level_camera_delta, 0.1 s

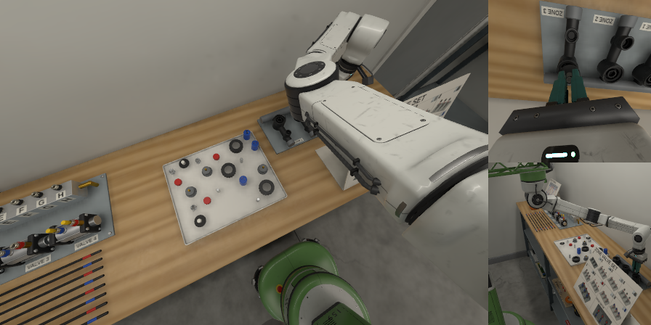R 351 518 511, 0 100 -1, -74 -1 -67, 13. Base. Head -28 68. Camera 629, 0 93 37, 100 0 0

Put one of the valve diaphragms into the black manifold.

R505499508501500500488 B500500500 E500499
